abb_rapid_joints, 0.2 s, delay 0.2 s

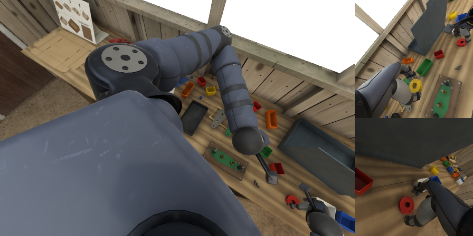R joints 16 44 -45 97 8 -62 69, 505 -300 897, -1 0 -100, 94 -35 -1, 66, tips 15 6 124, 24 87 125, 6 87 125, -10 41 66, -21 39 60. L joints 73 23 -107 129 27 -93 106, 377 16 1061, 0 0 -100, -99 11 0, 33, tips 14 -22 125, 23 -69 125, 6 -70 125, -10 -43 56, -22 -42 51. Torso joints 900. Base. Head 62 66. Camera 79 52 1588, 19 36 -91, 88 -47 0
T_ROB_R: MoveAbsJ [16.3,44.2,-45.2,96.5,8.4,-61.7,69.3], vmax, fine, tool0;
T_ROB_R: g_MoveTo 66.4;
T_ROB_R: Set_thumb [14.9,6.1,124.1];
T_ROB_R: Set_index [24.3,87.4,125.2];
T_ROB_R: Set_middle [6.1,87.5,125.5];
T_ROB_R: Set_ring [-9.8,40.5,65.6];
T_ROB_R: Set_little [-21.4,39.2,59.6];
T_ROB_L: MoveAbsJ [72.9,22.9,-106.6,129.3,27.3,-92.8,105.7], vmax, fine, tool0;
T_ROB_L: g_MoveTo 32.6;
T_ROB_L: Set_thumb [14.3,-21.9,124.8];
T_ROB_L: Set_index [23.5,-69.2,125.0];
T_ROB_L: Set_middle [5.7,-69.8,125.4];
T_ROB_L: Set_ring [-9.9,-43.2,56.0];
T_ROB_L: Set_little [-21.9,-41.6,50.6];
Set_torso [900.4];
Set_base [0.0,0.0,0.0];
Set_head [62.0,66.0];

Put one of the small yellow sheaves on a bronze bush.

T_ROB_R: MoveAbsJ [16.3,44.3,-45.2,96.8,8.4,-61.9,69.3], vmax, fine, tool0;
T_ROB_R: g_MoveTo 66.8;
T_ROB_R: Set_thumb [14.9,6.5,124.9];
T_ROB_R: Set_index [24.2,87.6,125.2];
T_ROB_R: Set_middle [6.0,87.7,125.5];
T_ROB_R: Set_ring [-9.9,40.5,65.6];
T_ROB_R: Set_little [-20.8,38.5,59.0];
T_ROB_L: MoveAbsJ [61.9,11.3,-109.5,116.5,22.1,-101.1,119.4], vmax, fine, tool0;
T_ROB_L: g_MoveTo 18.0;
T_ROB_L: Set_thumb [15.0,-37.9,121.6];
T_ROB_L: Set_index [22.7,-62.6,123.5];
T_ROB_L: Set_middle [5.5,-61.0,122.6];
T_ROB_L: Set_ring [-10.0,-43.5,55.9];
T_ROB_L: Set_little [-21.5,-41.6,50.5];
Set_torso [899.4];
